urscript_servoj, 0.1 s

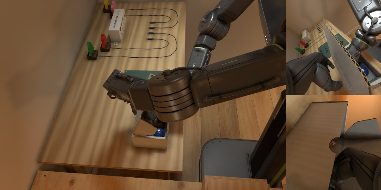R joints 32 5 -90 64 -37 -58 43, 496 29 70, 65 -46 -61, 61 79 5, 12, tips 12 22 105, 12 56 106, 6 37 62, -9 33 56, -18 33 50. L joints 84 22 -122 71 121 -43 -51, 518 88 187, -12 25 -96, -6 96 26, 25, tips 12 -13 104, 12 -66 105, 5 -37 62, -8 -34 56, -18 -33 50. Torso joints 933. Base. Camera 344 646 983, 15 -61 -78, -99 -12 -10
servoj([0.5628, 0.0880, -1.5765, 1.1177, -0.6450, -1.0061, 0.7426]) # right
rq_move(218) # right
set_thumb([0.012, 0.022, 0.105]) # right
set_index([0.012, 0.056, 0.106]) # right
set_middle([0.006, 0.037, 0.062]) # right
set_ring([-0.009, 0.033, 0.056]) # right
set_little([-0.018, 0.033, 0.050]) # right
servoj([1.4596, 0.3771, -2.1342, 1.2325, 2.1191, -0.7558, -0.8979]) # left
rq_move(174) # left
set_thumb([0.012, -0.013, 0.104]) # left
set_index([0.012, -0.066, 0.105]) # left
set_middle([0.005, -0.037, 0.062]) # left
set_ring([-0.008, -0.034, 0.056]) # left
set_little([-0.018, -0.033, 0.050]) # left
set_torso([0.933])
set_base([0.000, 0.000, 0.0000])

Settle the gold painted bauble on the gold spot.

servoj([0.5583, 0.0743, -1.5770, 1.0847, -0.6636, -1.0018, 0.7668]) # right
rq_move(216) # right
set_middle([0.005, 0.037, 0.062]) # right
rq_move(175) # left
set_middle([0.005, -0.037, 0.063]) # left
set_little([-0.018, -0.033, 0.049]) # left
set_base([0.000, 0.000, -0.0003])
